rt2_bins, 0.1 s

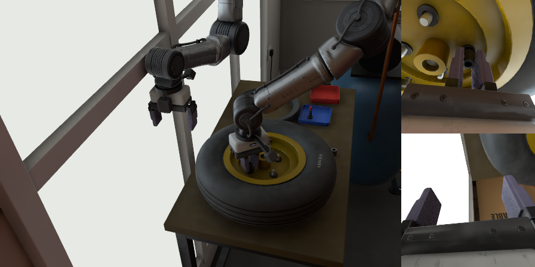R 420 -315 252, 0 0 -100, 0 100 0, 94. L 390 -119 113, 0 0 -100, 61 -79 0, 16. Camera 1198 94 837, -74 -32 -59, -33 94 -10

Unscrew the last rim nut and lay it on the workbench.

0 128 128 128 128 128 128 0 128 128 128 128 128 172 255
